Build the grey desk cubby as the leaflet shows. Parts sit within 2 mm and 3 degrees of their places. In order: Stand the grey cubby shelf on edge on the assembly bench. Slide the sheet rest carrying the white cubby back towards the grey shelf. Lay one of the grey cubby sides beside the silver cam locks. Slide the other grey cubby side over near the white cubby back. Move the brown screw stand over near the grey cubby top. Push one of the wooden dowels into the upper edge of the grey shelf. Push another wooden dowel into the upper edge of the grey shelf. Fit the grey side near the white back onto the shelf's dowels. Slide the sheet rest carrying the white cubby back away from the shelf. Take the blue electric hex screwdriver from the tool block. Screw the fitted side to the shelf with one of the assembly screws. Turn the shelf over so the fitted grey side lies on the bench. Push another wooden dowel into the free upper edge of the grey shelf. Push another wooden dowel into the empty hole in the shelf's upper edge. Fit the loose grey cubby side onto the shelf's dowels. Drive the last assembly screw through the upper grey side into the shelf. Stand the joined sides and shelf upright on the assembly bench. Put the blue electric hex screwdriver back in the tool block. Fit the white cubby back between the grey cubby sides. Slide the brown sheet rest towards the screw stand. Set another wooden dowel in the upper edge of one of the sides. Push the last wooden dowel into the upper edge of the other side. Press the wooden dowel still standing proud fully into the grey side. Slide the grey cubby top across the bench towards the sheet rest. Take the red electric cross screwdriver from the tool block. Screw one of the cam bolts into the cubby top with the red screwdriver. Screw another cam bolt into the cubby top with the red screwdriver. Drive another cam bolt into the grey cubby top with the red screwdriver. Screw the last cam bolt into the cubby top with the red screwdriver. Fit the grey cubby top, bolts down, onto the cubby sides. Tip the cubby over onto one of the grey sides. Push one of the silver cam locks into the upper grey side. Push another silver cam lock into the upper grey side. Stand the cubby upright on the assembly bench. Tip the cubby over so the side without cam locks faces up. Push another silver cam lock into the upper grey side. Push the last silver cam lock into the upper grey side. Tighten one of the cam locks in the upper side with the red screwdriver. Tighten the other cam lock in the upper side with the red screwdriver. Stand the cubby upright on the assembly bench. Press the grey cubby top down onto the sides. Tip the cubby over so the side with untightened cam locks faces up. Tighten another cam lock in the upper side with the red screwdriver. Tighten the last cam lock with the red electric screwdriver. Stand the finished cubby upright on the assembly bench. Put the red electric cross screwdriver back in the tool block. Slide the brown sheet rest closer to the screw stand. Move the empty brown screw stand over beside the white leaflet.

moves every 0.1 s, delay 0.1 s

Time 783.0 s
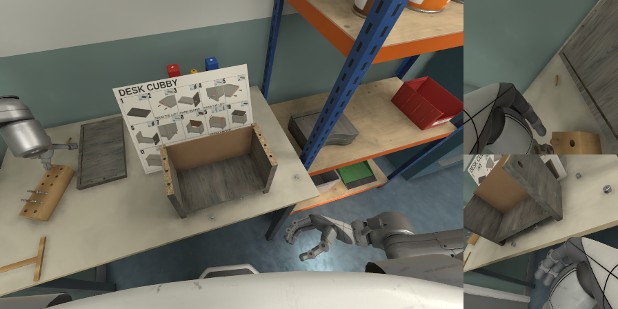C556 R545655279420529447463544581046t514520634i525582635m506582635r488583631e651566270 L347652341464591477554500416006t516465635i517434635m507453580r489456572e354544274 E495556

L500508499
L500507499
L500504499
hold
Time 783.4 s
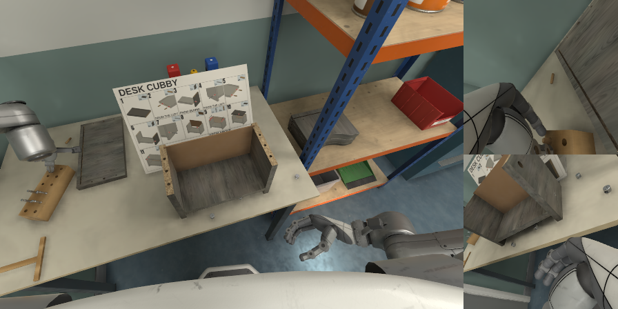C556 R545655279420529447463544581046t514520634i525582635m506582635r488583631e651566270 L347656341464591477554500416006t516465635i517434635m507453580r489456572e354546275 E495556

hold
Lt501495500i500503500
Lt501494500i500504500
Lt501493500i500505500
